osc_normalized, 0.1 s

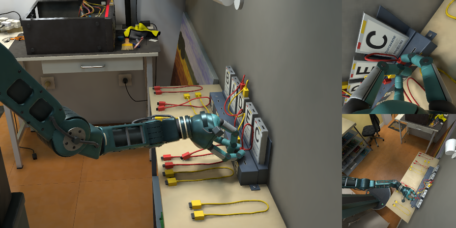R 323 -572 70, -3 -87 -50, 0 50 -87, 17, tips 0 22 125, 12 7 150, -12 7 150. Base. Camera -597 -290 688, 87 -9 -48, -10 -99 0

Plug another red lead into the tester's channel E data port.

[0.000, 0.000, 0.000, 0.000, 0.000, 0.000, 0.57, 0.000, 0.000, 0.000, 0.050, 0.028, 0.006, -0.044, 0.025, 0.003, 0.000, 0.000, 0.000]
